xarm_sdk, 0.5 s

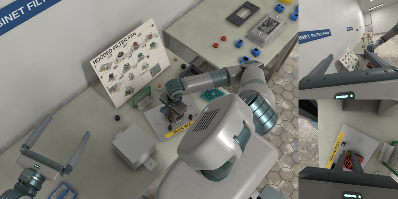R 397 -290 52, 0 0 -100, 100 0 0, 24. L 478 154 478, 37 -93 -7, -93 -36 -9, 128. Camera 16 247 1273, 37 -37 -85, -72 -70 -1
right.set_servo_cartesian([397.4, -289.9, 52.3, 179.9, 0.2, 89.9])
right.set_gripper_position(160)
left.set_servo_cartesian([478.5, 153.6, 478.2, -127.1, -83.3, -121.4])
left.set_gripper_position(850)

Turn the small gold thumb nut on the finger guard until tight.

right.set_servo_cartesian([397.4, -289.4, 52.0, 179.8, -0.1, 164.5])
left.set_servo_cartesian([478.2, 153.7, 478.4, -126.9, -83.3, -121.6])
